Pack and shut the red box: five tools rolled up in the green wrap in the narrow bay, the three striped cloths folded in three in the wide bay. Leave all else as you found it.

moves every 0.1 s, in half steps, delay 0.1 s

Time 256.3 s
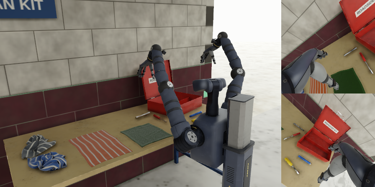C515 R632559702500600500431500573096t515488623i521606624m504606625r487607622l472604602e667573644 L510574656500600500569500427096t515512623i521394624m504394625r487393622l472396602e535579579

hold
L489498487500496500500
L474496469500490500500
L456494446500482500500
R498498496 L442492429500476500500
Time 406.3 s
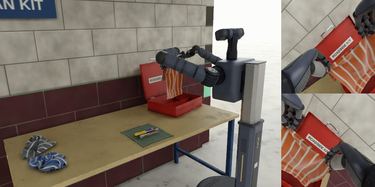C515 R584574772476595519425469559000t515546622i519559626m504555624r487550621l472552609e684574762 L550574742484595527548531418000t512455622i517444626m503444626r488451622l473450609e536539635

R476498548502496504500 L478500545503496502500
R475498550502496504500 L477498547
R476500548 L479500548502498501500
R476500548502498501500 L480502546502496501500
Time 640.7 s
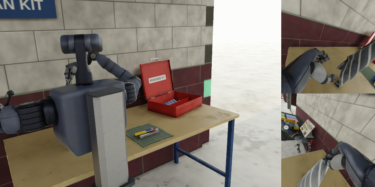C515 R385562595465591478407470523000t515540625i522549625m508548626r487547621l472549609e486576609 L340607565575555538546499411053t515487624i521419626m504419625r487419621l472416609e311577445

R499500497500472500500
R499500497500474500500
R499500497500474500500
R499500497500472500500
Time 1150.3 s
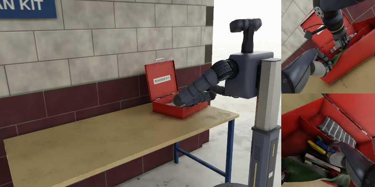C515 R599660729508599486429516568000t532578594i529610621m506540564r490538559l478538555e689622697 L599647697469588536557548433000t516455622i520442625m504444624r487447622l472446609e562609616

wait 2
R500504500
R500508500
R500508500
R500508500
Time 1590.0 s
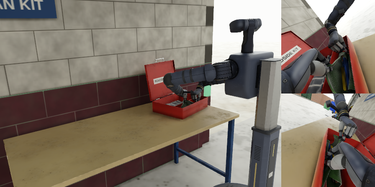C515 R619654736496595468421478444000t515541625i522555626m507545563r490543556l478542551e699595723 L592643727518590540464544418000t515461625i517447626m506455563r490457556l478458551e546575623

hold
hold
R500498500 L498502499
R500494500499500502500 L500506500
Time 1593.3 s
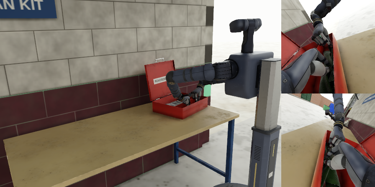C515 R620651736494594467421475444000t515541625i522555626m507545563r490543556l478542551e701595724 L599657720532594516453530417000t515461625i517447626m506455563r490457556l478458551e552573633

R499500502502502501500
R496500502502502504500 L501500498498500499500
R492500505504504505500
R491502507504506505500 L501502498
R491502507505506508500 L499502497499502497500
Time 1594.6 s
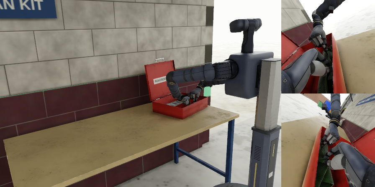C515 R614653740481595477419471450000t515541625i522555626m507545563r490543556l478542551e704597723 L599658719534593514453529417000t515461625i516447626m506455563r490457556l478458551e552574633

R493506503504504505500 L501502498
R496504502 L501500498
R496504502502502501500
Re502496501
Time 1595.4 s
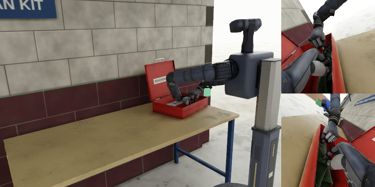C515 R612655741477595480418470451000t515541625i522555626m507545563r490543556l478542551e704598722 L600658719535593514453530417000t515461625i516447626m506455563r490457556l478458551e552574633

hold
R500504500
R500506500
hold
R500504500
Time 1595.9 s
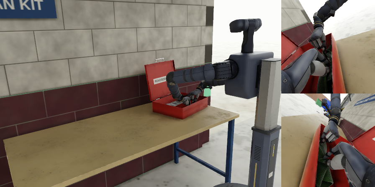C515 R612656741477595480418470451000t515541625i522555626m507545563r490543556l478542551e704598722 L600658719535593514453530417000t515461625i516447626m506455563r490457556l478458551e552574633

R500506500
R500506500
R500506500
R498506499
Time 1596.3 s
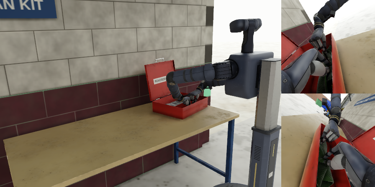C515 R612657741477595480418470451000t515541625i522555626m507545563r490543556l478542551e703599722 L600658719535593514453530417000t515461625i516447626m506455563r490457556l478458551e552574633

R498506499
R500506500
R501506498
R500508500
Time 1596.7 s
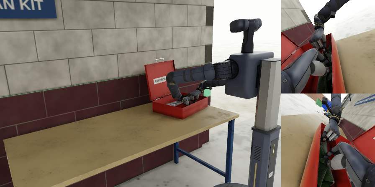C515 R612657741477595480418470451000t515541625i522555626m507545563r490543556l478542551e703599722 L600658719535593514453530417000t515461625i516447626m506455563r490457556l478458551e552574633

R500508500
R500500500
hold
hold
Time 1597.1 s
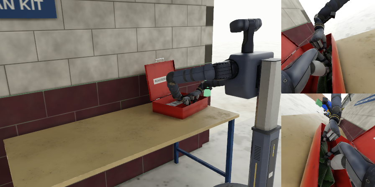C515 R612657741477595480418470451000t515541625i522555626m507545563r490543556l478542551e703599721 L600658719535593514453530417000t515461625i516447626m506455563r490457556l478458551e552575633

hold
hold
hold
hold
Lt502481492i503518492m500500502r499501502l501501501
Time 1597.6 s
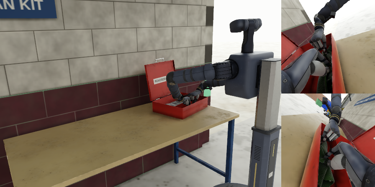C515 R612658741477595480418470451000t515541625i522555626m507545563r490543556l478542551e703599721 L600658719535593514453530417000t515461625i516447626m506455563r490457556l478458551e552575633

Lt500497497i500500499m500502507r500502506l501501504
Lt499510499i497487500m500501507r500502505l500501505
Lt498513499i496486499m500500506r500502507l500501504
Lt500513500i498488498m500500503r500501505
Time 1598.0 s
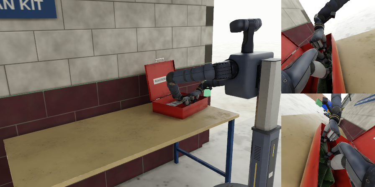C515 R612658741477595480418470451000t515541625i522555626m507545563r490543556l478542551e703599721 L600658719535593513453530417002t515465624i516440626m506456569r490459561l478460556e552574633

Lt500506500i499496499m500500502r500500504l500500502
Lm500500502l500500502
Lt500499501i500498501m500500503l501501502
Lt500493499i501503499m500500501r500500499
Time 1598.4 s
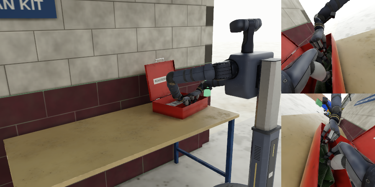C515 R612658741477595480418470451000t515541625i522555626m507545563r490543556l478542551e703599721 L600658719535593513453530417014t515473624i515432625m506457572r490460566l478460558e552574633

Lt501488498i502509498m500500498r500500497l501500498
Lt501487496i502511497m500500497
Lt501492498m500500497r500500497l501500497
Lt500498500i500501500m500500497r500500497l500500498
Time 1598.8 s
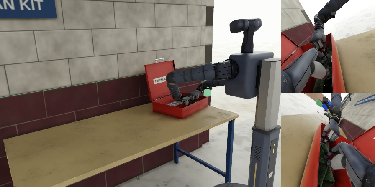C515 R612658741477595480418470451000t515541625i522555626m507545563r490543556l478542551e703599721 L600658719535593513453530417000t516460621i517441623m507457571r490460563l479460557e552574633

Lt499504502i499496502m500500497r500500497l500500498
Lt499513503i498492503m500499503r500499503l500500502
Lt499512502
Li499496501
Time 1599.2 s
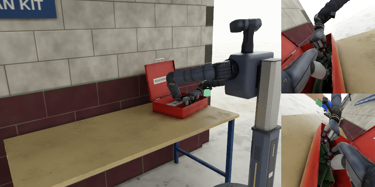C515 R612658741477595480418470451000t515541625i522555626m507545563r490543556l478542551e703599721 L600658719535593513453530417006t515467624i516436625m507456570r490459563l479461556e552574633

Lm499500502r500500502l500500502
hold
Lt500503501i500499500r500501501
L498494499m500500501l500500501
L496488500t500503500
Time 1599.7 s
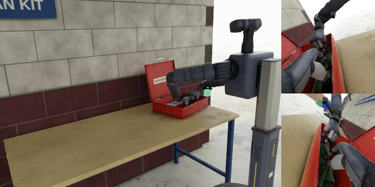C515 R612658741477595480418470451000t515541625i522555626m507545563r490543556l478542551e703599721 L600658719535593513453530417013t515473624i515433625m506456573r490460566l479461559e552574633

L494484499500502500500
L494480499500504500500t501500500
L492480498500504500500
L490484494501504498500t500499500
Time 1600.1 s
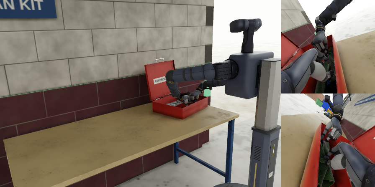C515 R612658741477595480418470451000t515541625i522555626m507545563r490543556l478542551e703599721 L598654719535593513451530418015t515474624i515433625m506456574r490460566l479461560e551572633

L486488489500506496500
R498500499 L482488487500508496500
L483490485500510496500
L484492484500508496500
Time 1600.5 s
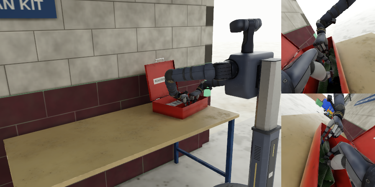C515 R612658741477595480418470451000t515541625i522555626m507545563r490543556l478542551e703599721 L595651716538592512448532420014t515474624i515433625m506456574r490460566l479461560e550570631

L483496485499508497500
L483498485499508497500
L484498484499508497500
L484500484498508499500
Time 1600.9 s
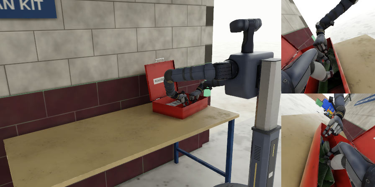C515 R612658741477595480418470451000t514541625i522555626m507545563r490543556l478542551e703599721 L592650713541591509444533424014t515474624i515433625m506456574r490460566l479461560e548570629

L483502485498508499500
L487502487498508499500
L492502490498506499500
L494500494
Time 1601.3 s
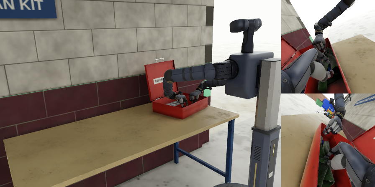C515 R612658741477595480418470451000t514541625i522555626m507545563r490543556l478542551e703599721 L589651710542591506440532427014t515474624i515433625m506456574r490460566l479461560e548570628

L496500495500502500500
hold
L500500500
hold
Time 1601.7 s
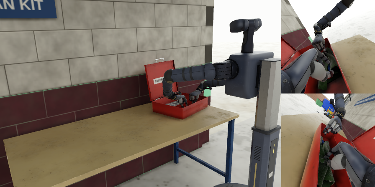C515 R612658741477595480418470451000t514541625i522555626m507545563r490543556l478542551e702599721 L588651709542590505439532428014t515474624i515433625m506456574r490460566l479461560e548570628

Lt500497500i500503500
L503502499501500498500t500495499i500505499
L504506500504498498500t500498500i500502500
L505508499504498498500t500496499i500505499r500500499
L507510500504498498500t500501500i499500500r499500500
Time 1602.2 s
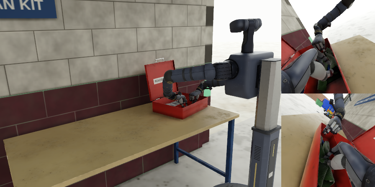C515 R612658741477595480418470451000t514541625i522555626m507545563r490543556l478542551e702599721 L589651709543590506440534428009t515470624i515436625m506456574r490460566l479461560e548571627

L507510500505498496500t500496499i500504499r500500499l500500499
L507508500505498496500t500502501i500498501r500500501l501500500
L507508500505498496500
L509508501
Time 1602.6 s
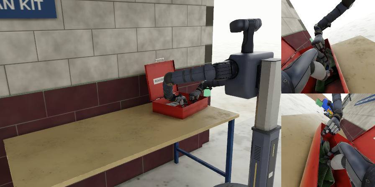C515 R612658741477595480418470451000t514541625i522555626m507545563r490543556l478542551e702599721 L590653709545589510442538428006t515469624i515438625m506456574r490460566l479461559e548574626

L507510500504498498500
L509508501
L508508502501500498500
L508508502
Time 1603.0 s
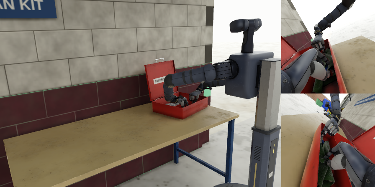C515 R612658741477595480418470451000t514541625i522555626m507545563r490543556l478542551e702599721 L592655709547587512443540428010t515471625i515436626m506456574r490460567l479461560e548577625

L508510502
L507508504
L506506506
L508504507
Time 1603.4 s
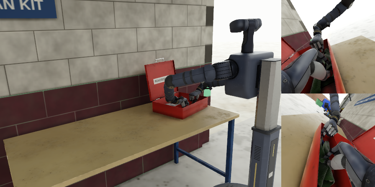C515 R612658741477595480418470451000t514541625i522555626m507545563r490543556l478542551e703599721 L594657710547587512443541428010t515471625i515436626m506456574r490460567l479461560e549579626

L509504505
L509502505
L509502508
L508500510
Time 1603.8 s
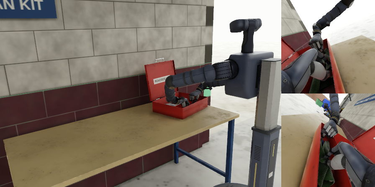C515 R612658741477595480418470451000t514541625i522555626m507545563r490543556l478542551e702599721 L595658711547587512443541428010t515471625i515436626m506456574r490460567l479461560e550580627

L507500509
L505500508
L506502506
hold
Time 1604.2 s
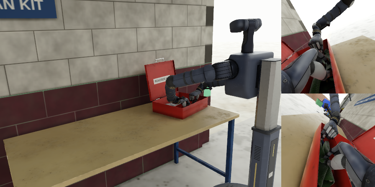C515 R612658741477595480418470451000t514541625i522555626m507545563r490543556l478542551e702599721 L597658713547587512443541428010t515471625i515436626m506456574r490460567l479461560e551580629

L502500501
hold
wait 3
Lt500497500i500503500
Lt500494500i500506500
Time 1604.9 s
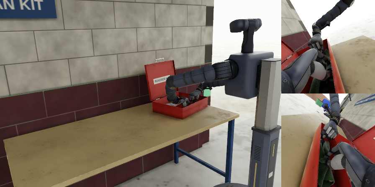C515 R612658741477595480418470451000t514541625i522555626m507545563r490543556l478542551e702599721 L597658714547587512443541428010t515471625i515436626m506456574r490460567l479461560e552581629

Lt500494500i501507500
Lt500494500i501507500
Lt500495500i501507500
Lt500495500i501507499
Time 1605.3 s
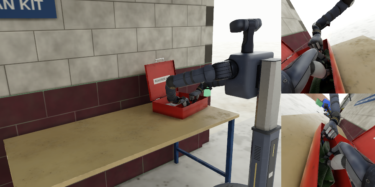C515 R612658741477595480418470451000t514541625i522555626m507545563r490543556l478542551e702599721 L597658714547587512443541428000t515465625i516443626m506456574r490460567l479461560e552581629

Lt500494499i501507498
Lt500493499i501507498
Li500504499r500500499
Lt500490497i501511497m500500499r500500498l500500499
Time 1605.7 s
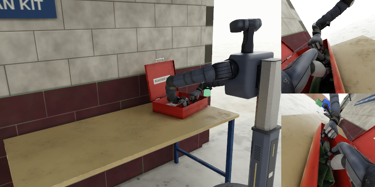C515 R612658741477595480418470451000t514541625i522555626m507545563r490543556l478542551e702599721 L597658714547587512443541428000t515462625i517446626m506456574r490460567l479461560e552581629

Lt501483494i503518494m500500497r500500497l500500497
Lt502479492i504522491r500500497
Lm500500497r500500497l500500497
Lm500500497r500500497
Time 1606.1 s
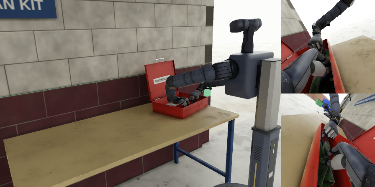C515 R612658741477595480418470451000t514541625i522555626m507545563r490543556l478542551e702599721 L597658714547587512443541428000t516461625i517446626m506456571r490460563l479461557e552581629

Lm500500497r500500497l501499498
Lm500500497r500500497l501499498
Lm500500497r500500497l500499498
Lm500500497l500500498
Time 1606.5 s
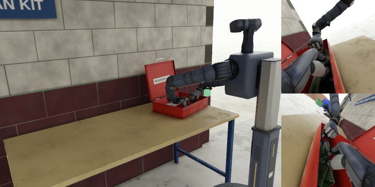C515 R612658741477595480418470451000t514541625i522555626m507545563r490543556l478542551e702599721 L597658714547587512443541428000t515461625i517446626m506456567r490460560l479460554e552581629

Lm500500497r500499498l500500498
Lm500500497l500499498
Lm500499498
Lr499499499
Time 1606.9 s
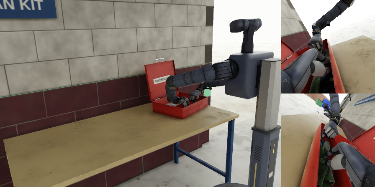C515 R612658741477595480418470451000t514541625i522555626m507545563r490543556l478542551e702599721 L597658714547587512443541428000t515461625i517446626m506456563r491459557l479459551e552581629

hold
L500496500r499499499
L500492500r500498499
L499488502
